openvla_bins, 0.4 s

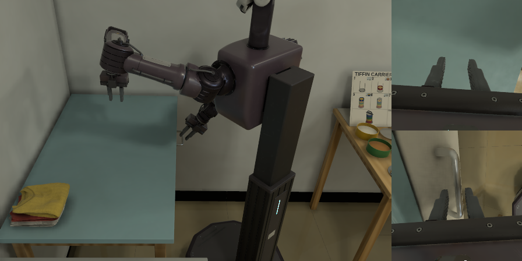R -58 29 1847, -64 64 42, 76 52 39, 27. L -346 -141 1552, -6 78 62, 100 8 -1, 37. Base. Camera 1868, 4 -82 -57

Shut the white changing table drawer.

155 103 113 128 129 125 90 146 125 95 96 150 154 120 128 128 128
